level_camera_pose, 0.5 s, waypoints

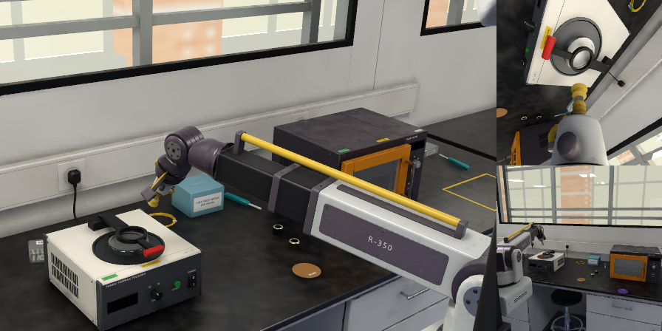R -175 685 1464, -38 86 34, -91 -42 4, 40. Camera 954, 2 37 93, 100 -6 0
R456671616462586534409458504040

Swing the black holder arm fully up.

R462695604459577549421443523040
